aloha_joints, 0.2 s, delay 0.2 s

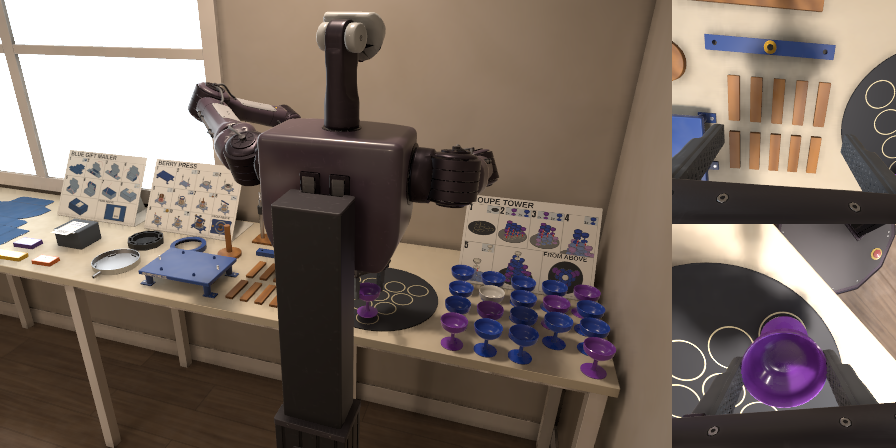R joints 79 9 -112 102 -68 -16 132, 330 13 102, 0 0 -100, -76 64 0, 71. L joints 115 49 -131 86 -70 18 124, 531 355 265, 0 0 -100, 0 -100 0, 110. Torso joints 916. Base. Camera -888 -314 877, 86 30 -41, 33 -94 -1
[2.016, 0.859, -2.284, 1.495, -1.224, 0.308, 2.159, 1.00, 1.371, 0.159, -1.955, 1.772, -1.194, -0.279, 2.299, 0.65, 0.916, 0.000, 0.000, 0.000]

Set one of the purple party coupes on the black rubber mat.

[2.016, 0.859, -2.284, 1.495, -1.224, 0.308, 2.158, 1.00, 1.349, 0.146, -1.972, 1.744, -1.177, -0.300, 2.286, 0.58, 0.916, 0.000, 0.000, 0.000]
